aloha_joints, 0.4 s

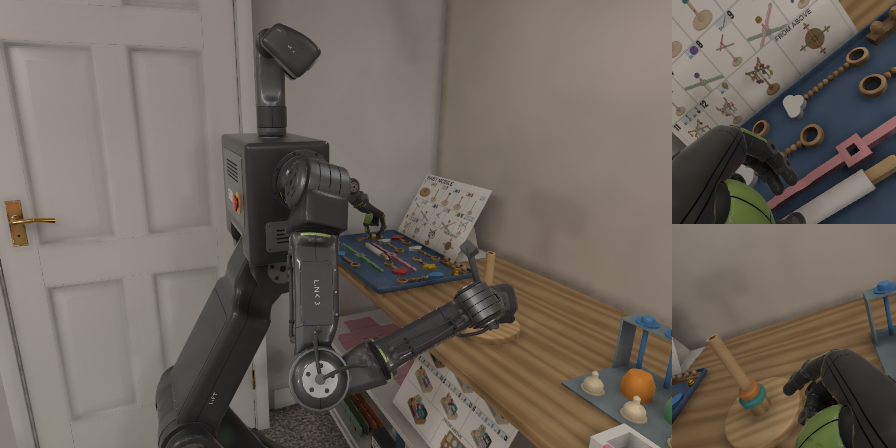R joints -17 29 23 120 81 -57 23, 398 -253 971, 19 85 -49, 98 -19 4, 47, tips 15 4 125, 16 89 126, 6 43 74, -10 40 66, -21 39 60. L joints 37 55 -28 60 67 -52 -13, 559 527 878, 0 0 -100, -100 1 0, 23, tips 15 -29 123, 24 -67 125, 6 -66 125, -10 -40 65, -22 -39 59. Torso joints 474. Base. Camera -236 -947 1383, 38 89 -27, 92 -39 0
[0.649, 0.962, -0.483, 1.051, 1.178, -0.912, -0.234, 0.24, 0.015, -0.029, 0.123, 0.024, -0.067, 0.125, 0.006, -0.066, 0.125, -0.010, -0.040, 0.065, -0.022, -0.039, 0.059, -0.300, 0.511, 0.400, 2.097, 1.413, -0.998, 0.404, 0.49, 0.015, 0.004, 0.125, 0.016, 0.089, 0.126, 0.006, 0.043, 0.074, -0.010, 0.040, 0.066, -0.021, 0.039, 0.060, 0.474, 0.000, 0.000, 0.000]

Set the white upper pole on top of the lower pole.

[0.631, 0.934, -0.485, 1.007, 1.174, -0.867, -0.263, 0.28, 0.015, -0.026, 0.124, 0.024, -0.068, 0.125, 0.006, -0.068, 0.125, -0.010, -0.040, 0.066, -0.021, -0.039, 0.060, -0.301, 0.511, 0.401, 2.098, 1.413, -0.998, 0.404, 0.49, 0.016, 0.004, 0.125, 0.015, 0.089, 0.126, 0.006, 0.043, 0.074, -0.010, 0.040, 0.065, -0.021, 0.039, 0.060, 0.474, 0.000, 0.000, -0.001]
